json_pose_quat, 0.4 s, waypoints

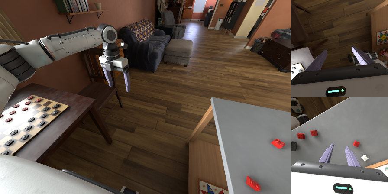R 439 -468 142, 0 0 -100, 82 -57 0, 49. L 537 299 164, 0 0 -100, -12 -99 0, 106. Base. Head 17 44. Camera 149 24 514, 69 21 -69, 30 -95 0
{"right": {"position": [0.439, -0.468, 0.142], "rotation": [0.001, 0.885, 0.465, 0.000], "gripper": 0.049}, "left": {"position": [0.537, 0.299, 0.164], "rotation": [0.000, 0.998, -0.058, 0.000], "gripper": 0.106}, "base": [0.000, 0.000, 0.000], "head": [0.301, 0.761]}

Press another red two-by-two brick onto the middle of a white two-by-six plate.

{"right": {"position": [0.438, -0.468, 0.142], "rotation": [0.001, 0.884, 0.467, 0.001]}, "left": {"position": [0.536, 0.299, 0.165], "rotation": [0.001, 0.998, -0.061, 0.000]}, "base": [0.088, 0.000, 0.000], "head": [0.300, 0.761]}
